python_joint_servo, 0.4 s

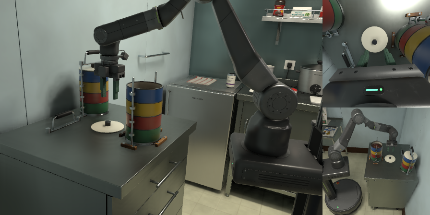R joints -4 45 65 0 70 -70, 653 -21 140, 0 0 -100, -96 28 0, 44. Torso joints 502. Base. Camera 289 916 404, 16 -94 -29, -98 -18 6
arm.servo_j([-0.073, 0.777, 1.139, 0.003, 1.224, -1.216])
arm.gripper.move(0.044)
torso.move(0.502)
base.move(0.000, 0.000, 0.000)

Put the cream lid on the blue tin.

arm.servo_j([-0.069, 0.891, 1.173, 0.003, 1.077, -1.220])
